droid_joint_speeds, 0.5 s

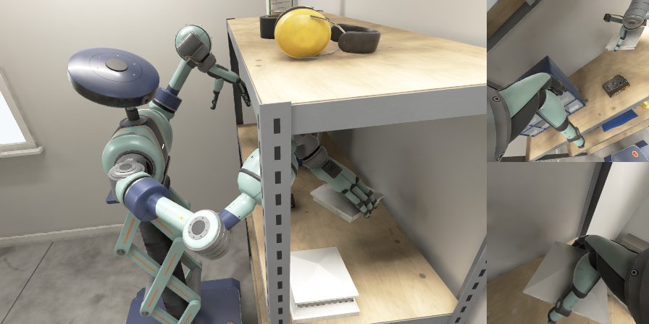R joints 85 51 -57 91 -134 98 -88, 665 -373 1219, 35 21 -92, 52 -86 0, 96, tips 16 -28 114, 21 120 114, 4 116 119, -12 123 110. L joints 142 16 -84 101 105 -97 87, 384 -31 1382, 0 0 -100, -100 0 0, 96, tips 15 12 123, 21 -106 124, 4 -106 125, -13 -107 122. Torso joints 456. Camera 370 -977 1721, 4 86 -51, 99 -9 -8

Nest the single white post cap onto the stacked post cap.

[-0.05, 0.39, 0.05, 0.21, -0.02, 0.21, 0.27, 0.00, 0.001, -0.002, -0.002, 0.000, 0.000, 0.000, 0.000, 0.000, 0.000, -0.002, -0.003, 0.002, 0.00, 0.00, 0.00, 0.00, 0.00, 0.00, 0.00, 0.00, 0.000, 0.000, 0.000, 0.000, 0.000, 0.000, 0.000, 0.000, 0.000, 0.000, 0.000, 0.000, 0.000]
